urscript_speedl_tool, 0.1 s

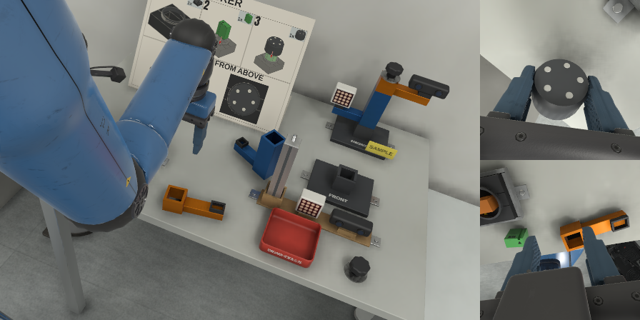R -13 598 617, 0 100 0, 94 0 -34, 52. L -248 678 734, -2 97 22, 15 22 -96, 58. Base. Camera 1529, 12 71 69, 99 -17 0

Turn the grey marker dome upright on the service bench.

speedl(in_tool([0.000, 0.000, 0.000, 0.00, 0.00, 0.00]), a=5) # right
rq_move(113) # right
speedl(in_tool([0.015, -0.013, 0.005, 0.20, 0.65, -0.36]), a=5) # left
rq_move(126) # left
set_base([0.000, 0.000, 0.00])
